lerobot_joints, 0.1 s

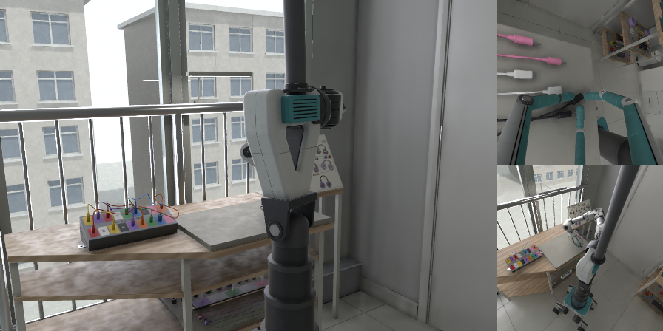R joints 95 67 -124 93 -84 98 69, 293 -435 55, -62 -17 -77, -60 73 32, 20, tips 0 -18 199, 13 8 199, -13 8 199. Torso joints 343. Base. Camera -628 870 533, 65 -74 -18, -75 -66 -1
{"j1.pos": 95.3, "j2.pos": 66.9, "j3.pos": -124.2, "j4.pos": 93.2, "j5.pos": -84.1, "j6.pos": 97.6, "j7.pos": 68.9, "grip.pos": 11, "thumb_x.pos": 0.0, "thumb_y.pos": -18.1, "thumb_z.pos": 198.8, "index_x.pos": 13.3, "index_y.pos": 7.5, "index_z.pos": 198.9, "middle_x.pos": -13.4, "middle_y.pos": 7.8, "middle_z.pos": 198.7, "t1.pos": 343.2, "forward.pos": 0.0, "left.pos": 0.0, "turn_left.pos": 0.0}

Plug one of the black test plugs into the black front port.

{"j1.pos": 95.6, "j2.pos": 68.1, "j3.pos": -124.4, "j4.pos": 98.1, "j5.pos": -88.7, "j6.pos": 95.5, "j7.pos": 68.0, "grip.pos": 13, "thumb_x.pos": 0.0, "thumb_y.pos": -18.2, "thumb_z.pos": 199.7, "index_x.pos": 15.2, "index_y.pos": 9.4, "index_z.pos": 199.6, "middle_x.pos": -15.3, "middle_y.pos": 8.9, "middle_z.pos": 199.4, "t1.pos": 343.2, "forward.pos": 0.0, "left.pos": 0.0, "turn_left.pos": 0.0}
